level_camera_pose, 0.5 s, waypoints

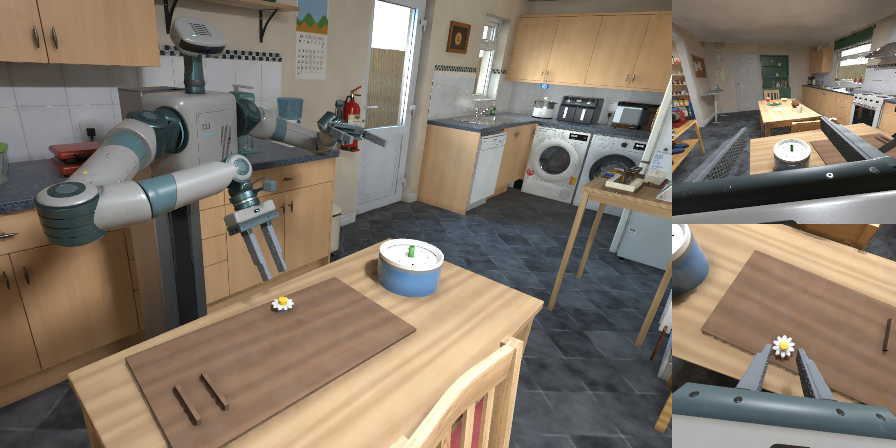R -124 480 849, 41 87 -27, -55 0 -84, 45. L 116 235 1299, 50 7 -86, -85 -13 -51, 128. Base. Camera 583, 2 38 93, 100 -6 0
R469620462541587473445500416045 L529559575550507414415487449128 B500500500

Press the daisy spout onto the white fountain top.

R474629458539589475446500416045
